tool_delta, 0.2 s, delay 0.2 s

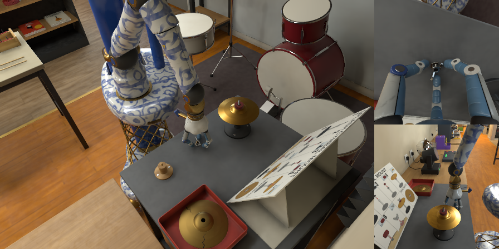R -32 809 669, 0 100 0, 92 0 39, 35, tips 0 -26 146, 22 13 147, -22 13 147. Base. Camera 824, -7 72 69, 100 9 0

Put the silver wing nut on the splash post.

R500500500500500500484t500509500i493495500m507496500
